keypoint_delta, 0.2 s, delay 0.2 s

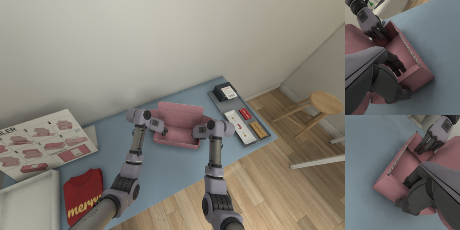R 155 763 272, 6 99 11, -98 5 17, 3, tips 14 32 124, 21 50 125, 5 50 124, -12 43 55, -28 40 51. L -88 755 306, -1 99 11, -99 -3 15, 39, tips 15 -22 124, 23 -76 125, 5 -75 125, -11 -40 63, -27 -38 57. Base. Camera 794, 0 87 50, 100 0 0

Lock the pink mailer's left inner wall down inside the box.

R501505498495501498504501497t506532486i499483492m500485491r500500501l500499500 L497501500520500496481499502t501487498i500508499m500509498r500500499l500499499
